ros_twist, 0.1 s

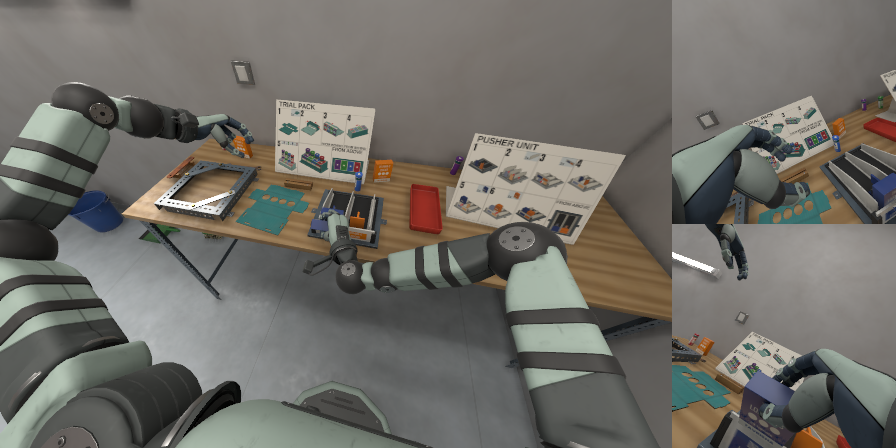R 527 147 161, 56 54 -63, 74 2 68, 23, tips 13 16 104, 21 51 106, 6 51 106, -8 36 47. L 583 365 338, 21 -54 -82, -98 -6 -21, 39, tips 12 -14 105, 20 -65 105, 5 -66 105, -8 -34 55. Base. Camera 131 21 636, 64 15 -75, 23 -97 0

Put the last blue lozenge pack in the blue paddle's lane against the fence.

right_twist: {linear: {x: 0.023, y: 0.008, z: -0.020}, angular: {x: 0.01, y: -0.04, z: -0.04}}
right_gripper: {position: 0.008}
right_thumb: {thumb_x: 0.000, thumb_y: 0.000, thumb_z: 0.000}
right_index: {index_x: 0.000, index_y: 0.000, index_z: 0.000}
right_middle: {middle_x: 0.000, middle_y: 0.000, middle_z: 0.000}
right_ring: {ring_x: 0.000, ring_y: 0.000, ring_z: 0.000}
left_twist: {linear: {x: 0.000, y: 0.000, z: 0.000}, angular: {x: 0.00, y: 0.00, z: 0.00}}
left_gripper: {position: 0.039}
left_thumb: {thumb_x: 0.000, thumb_y: 0.000, thumb_z: 0.000}
left_index: {index_x: 0.000, index_y: 0.000, index_z: 0.000}
left_middle: {middle_x: 0.000, middle_y: 0.000, middle_z: 0.000}
left_ring: {ring_x: 0.000, ring_y: 0.000, ring_z: 0.000}
cmd_vel: {linear: {x: 0.000, y: 0.000}, angular: {z: 0.00}}
